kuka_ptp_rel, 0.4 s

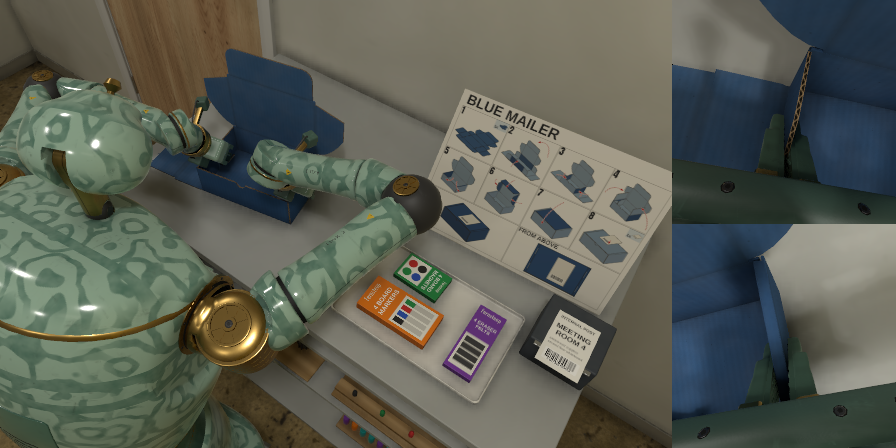R joints 125 30 -109 123 -144 89 -109, 553 -93 830, 53 2 -85, 4 -100 0, 10. L joints 103 40 -92 125 80 -104 123, 566 134 805, 58 0 -82, 4 -100 2, 3. Torso joints 143. Base. Camera -92 -504 1701, 54 28 -80, 48 -88 2

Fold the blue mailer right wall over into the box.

R: PTP_REL {A1 -3.21, A2 -0.72, A3 -2.28, A4 -0.72, A5 -3.95, A6 -1.58, A7 2.51}
R: GRIP(1.1)
L: PTP_REL {A1 -0.02, A2 0.00, A3 0.10, A4 -0.29, A5 -0.01, A6 0.20, A7 -0.36}
L: GRIP(0.0)
